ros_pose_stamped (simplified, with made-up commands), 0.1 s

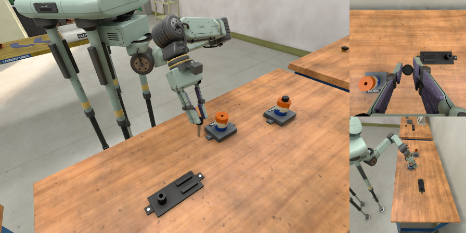R 601 -319 174, 46 -32 -83, -57 -82 0, 23. Camera 723 -723 519, -34 69 -63, 92 39 -7
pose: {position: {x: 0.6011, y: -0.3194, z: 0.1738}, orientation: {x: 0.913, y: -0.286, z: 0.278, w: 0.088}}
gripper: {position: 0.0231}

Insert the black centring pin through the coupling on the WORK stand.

pose: {position: {x: 0.6200, y: -0.2668, z: 0.1786}, orientation: {x: 0.921, y: -0.262, z: 0.277, w: 0.080}}
gripper: {position: 0.0000}
